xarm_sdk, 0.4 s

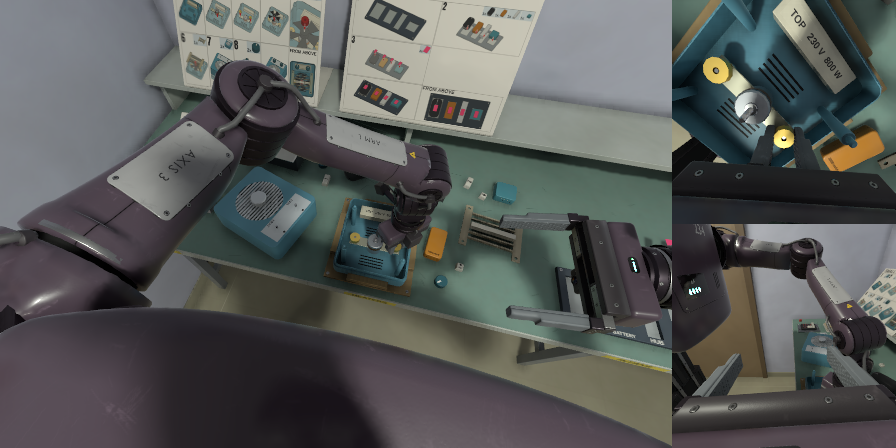R 310 -167 363, -4 98 -21, 100 6 5, 110. L 464 -52 46, 0 0 -100, 68 -73 0, 23. Base. Camera 120 14 703, 49 12 -86, 24 -97 0
right.set_servo_cartesian([309.8, -167.3, 362.7, 167.8, -77.5, 105.0])
right.set_gripper_position(850)
left.set_servo_cartesian([464.2, -52.2, 46.4, -179.9, 0.1, 42.8])
left.set_gripper_position(180)
base.move(0.0, 0.0, 0.0)

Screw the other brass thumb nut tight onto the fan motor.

right.set_servo_cartesian([309.7, -167.9, 362.4, 167.7, -77.5, 105.1])
left.set_servo_cartesian([462.5, -53.7, 46.4, -180.4, 0.1, -12.5])
left.set_gripper_position(124)
